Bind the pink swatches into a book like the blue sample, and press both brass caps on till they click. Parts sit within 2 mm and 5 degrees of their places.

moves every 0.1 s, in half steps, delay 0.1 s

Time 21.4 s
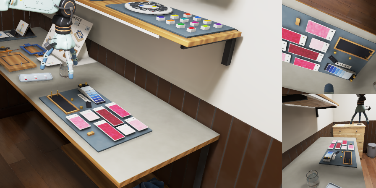C527 R440641566500600501445500584142t500418647i571541647m429541647e384568500

hold
B505501500
B518504500
B532507500
B540509500
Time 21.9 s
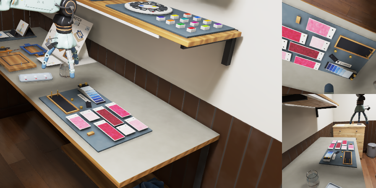C527 R442641569501600501445499584142t500418647i571541647m429541647e386568502

B537508500
B524505500
hold
hold
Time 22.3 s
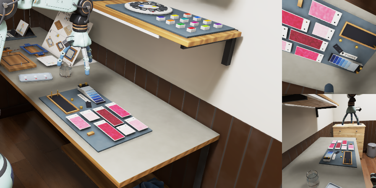C527 R454642581500600500445500584142t500418647i571541647m429541647e397568513

hold
hold
hold
hold
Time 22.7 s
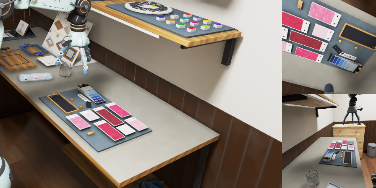C527 R452641579500600501445500584142t500418647i571541647m429541647e396568512

hold
R505508504500512500500t500504500i496498500m504498500
R513518511500524500500t500512500i490494500m510494500
R521530517500530500500i490494500m510494500
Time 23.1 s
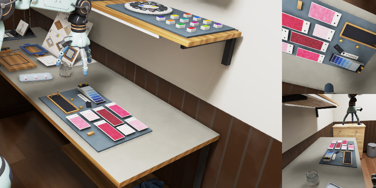C527 R453643580500600500450500587142t500421647i568539647m432539647e397568513

R527538522500532500500t500510499i491495499m509495499
R532548526500532500500t500507500i491495500m509495500
R536554531500534500500t500506500i490495500m510495500
R538556532500536500500t500505500i490494500m510494500
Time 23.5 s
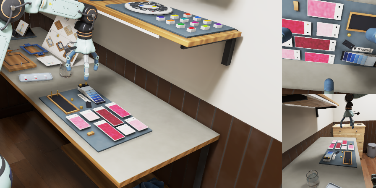C527 R459652585500600500472500596114t500434647i556532647m444532647e402570519

R537556529501538498500t500506500i490494500m510494500
R535556528501538498500t500507500i491495500m509495500
R535556528500538500500t500508500i496498500m504498500
R533556527500538500500t500508500i496498500m504498500
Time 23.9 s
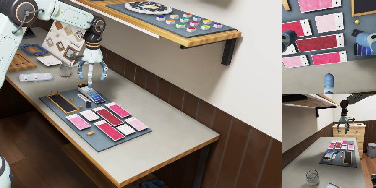C527 R467664591500600500500500600092t500441647i545526647m455526647e410576528

R533556527501538498500t500509500i498499500m502499500
R532556526501538498500t500501500i492495499m508495499
R530556526501538498500t500501500i499499500m501499500
R528556525501538498500t500505499i494497499m506497499
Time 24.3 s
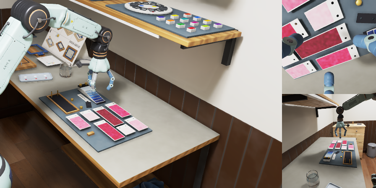C527 R474676597500600500529500596080t500449647i540523646m460523646e418583536

R527558522500538500500t500503500i503502500m497502500
R525556521500536500500
R523556518501534498500
R518554513501534498500
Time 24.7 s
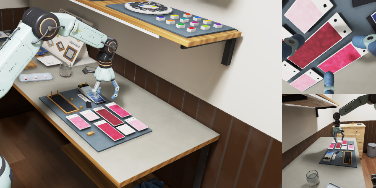C527 R480689602500600499554501584080t500451647i541524646m459524646e425591542

R513550511500532500500
R506540505500530500500
R502528501501526498500
R500514500501516498500
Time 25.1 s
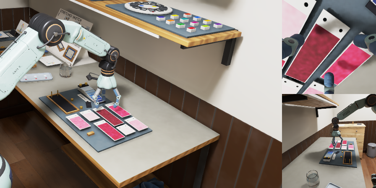C527 R482698604500600499573501569081t500451647i542525646m458524646e429597547

hold
R500500500
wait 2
R499508497
R499516497
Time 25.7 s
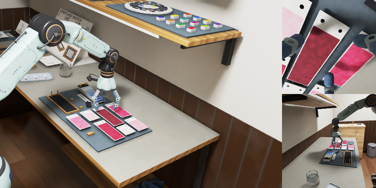C527 R482699604500600500576500565081t500451647i542525646m458524646e429597547

R501524498
R500528500
R500528500
R500524500
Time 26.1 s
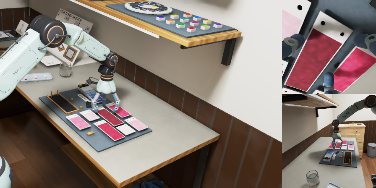C527 R482704603500600500576500565081t500451647i542525646m458524646e430599548

R500514500
hold
hold
Rt500506500i497498500m503498500
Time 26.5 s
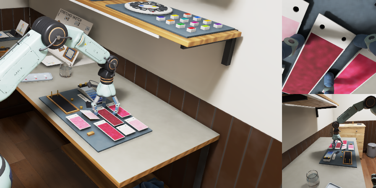C527 R482707603500600500576500565081t500451647i542525646m458524646e431600549

hold
hold
Rt500505499i497497500m503498500
Rt500507499i496496500m504497500
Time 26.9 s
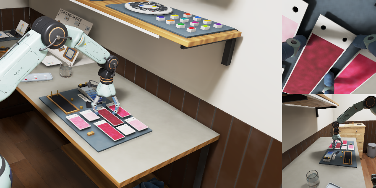C527 R482707603500600500576500565077t500455647i540524646m460524646e431600548

Rt500509499i495495501m504495501
Rt500510499i494494501m505494501
Rt500511499i494493500m504493500
Rt500512498i494492499m504492499
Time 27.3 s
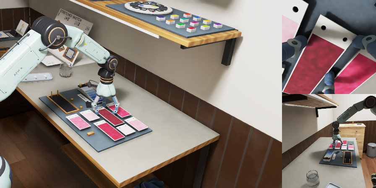C527 R482707603500600500576500565074t500456647i539523648m461524648e431600548

hold
hold
Rt500501500i501500500m500500499
Rt500501500i501500500m500500501
Rt500498500i502501500m498501500
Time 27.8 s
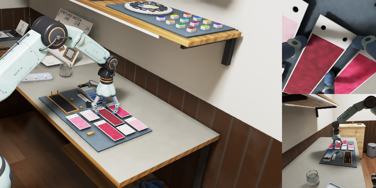C527 R482707603500600500576500565074t500455647i538524648m461524647e431600548

Rt500496500i504502500m496501500
Rt500493500i506503500m494502500
Ri506502499m495502499
Rt500497499i503500499m498501499
Rm500500499
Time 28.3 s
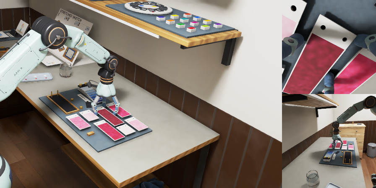C527 R482707603500600500576500565086t500449647i543526647m456526647e431600548

Rt500501500
Rm500499500
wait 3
R502498501
R502492501
R502484501
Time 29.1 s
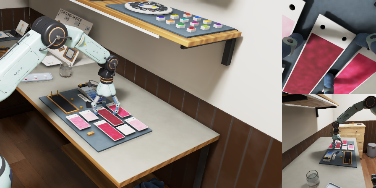C527 R482707603500600500576500565086t500449647i544526647m456525647e431600548

R500476500
R500474500
R499480502
R499490502
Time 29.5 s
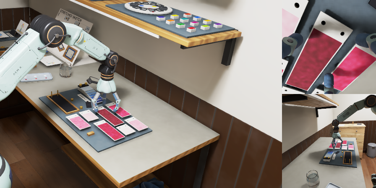C527 R482702603500600500576500565086t500449647i544526647m456525647e430598547

hold
hold
hold
R501512498
R501522498
